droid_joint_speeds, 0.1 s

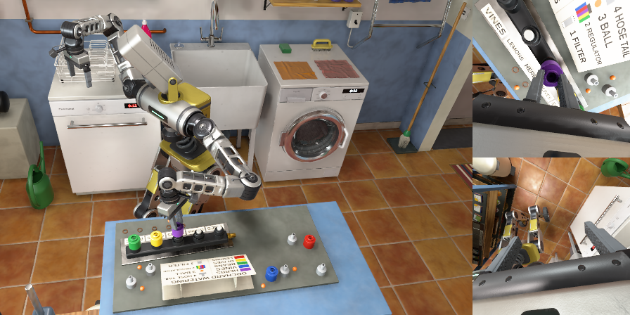R joints 19 133 17 111 -35 104 -152, 251 -316 418, 0 0 -100, 0 -100 0, 110. L joints 57 75 -48 121 -98 111 -37, 347 368 157, -4 17 -98, 98 22 0, 25. Torso joints 390. Base. Camera 991 1098 1316, -60 -46 -65, -66 75 8

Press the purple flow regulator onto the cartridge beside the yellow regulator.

[0.00, 0.00, 0.00, 0.00, 0.00, 0.00, 0.00, 0.00, 0.00, 0.00, 0.00, 0.00, 0.00, 0.00, 0.00, 0.99, 0.000, 0.000, 0.000, 0.00]
